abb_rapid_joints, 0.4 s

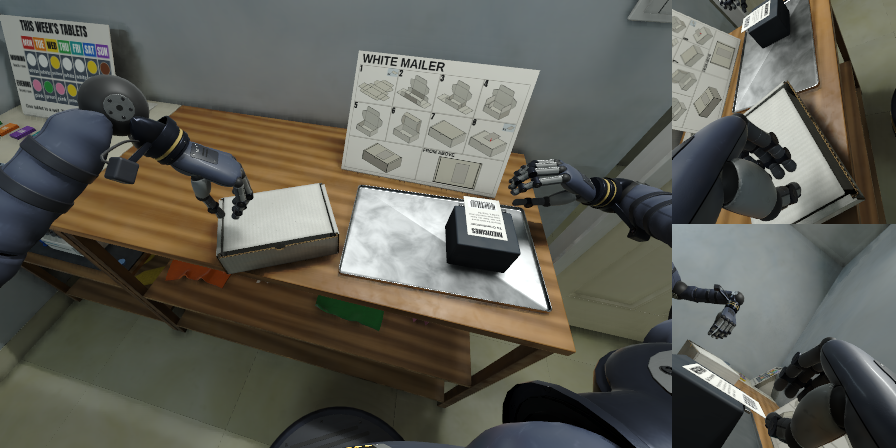R joints 51 70 -80 37 14 107 65, 454 -505 107, 33 80 -50, 19 46 86, 24, tips 15 27 124, 21 66 125, 4 66 126, -12 67 121, -28 69 109. L joints 69 32 -56 93 91 -88 -36, 519 88 147, 1 11 -99, 3 99 11, 10, tips 15 -34 124, 21 -59 126, 4 -60 125, -13 -60 122, -27 -62 109. Torso joints 629. Base. Head -14 50. Camera 125 -19 536, 62 -16 -77, -24 -97 0
T_ROB_R: MoveAbsJ [51.0,69.9,-80.3,36.8,14.3,106.8,64.5], vmax, fine, tool0;
T_ROB_R: g_MoveTo 23.6;
T_ROB_R: Set_thumb [14.7,27.3,123.9];
T_ROB_R: Set_index [20.7,65.7,125.4];
T_ROB_R: Set_middle [3.8,66.2,125.7];
T_ROB_R: Set_ring [-12.1,66.9,121.4];
T_ROB_R: Set_little [-28.0,69.2,109.3];
T_ROB_L: MoveAbsJ [69.3,32.3,-55.8,93.3,91.4,-87.9,-35.8], vmax, fine, tool0;
T_ROB_L: g_MoveTo 10.4;
T_ROB_L: Set_thumb [15.4,-34.0,124.5];
T_ROB_L: Set_index [21.3,-59.2,125.6];
T_ROB_L: Set_middle [4.1,-59.6,125.3];
T_ROB_L: Set_ring [-12.5,-60.3,122.0];
T_ROB_L: Set_little [-27.4,-61.7,109.3];
Set_torso [628.5];
Set_base [0.0,0.0,0.0];
Set_head [-14.1,50.0];

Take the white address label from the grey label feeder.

T_ROB_R: MoveAbsJ [52.5,71.1,-81.8,38.7,14.9,105.9,64.9], vmax, fine, tool0;
T_ROB_R: g_MoveTo 23.7;
T_ROB_R: Set_thumb [14.8,27.0,123.9];
T_ROB_R: Set_index [20.7,65.9,125.4];
T_ROB_R: Set_ring [-12.1,66.8,121.4];
T_ROB_R: Set_little [-27.9,69.1,109.3];
T_ROB_L: MoveAbsJ [70.2,32.2,-55.6,93.2,92.0,-88.5,-35.5], vmax, fine, tool0;
T_ROB_L: g_MoveTo 10.1;
T_ROB_L: Set_thumb [15.4,-33.9,124.5];
T_ROB_L: Set_index [21.3,-58.8,125.8];
T_ROB_L: Set_middle [4.1,-59.5,125.3];
T_ROB_L: Set_ring [-12.6,-60.2,122.0];
T_ROB_L: Set_little [-27.4,-61.7,109.4];
Set_torso [609.7];
Set_head [-14.0,50.0];
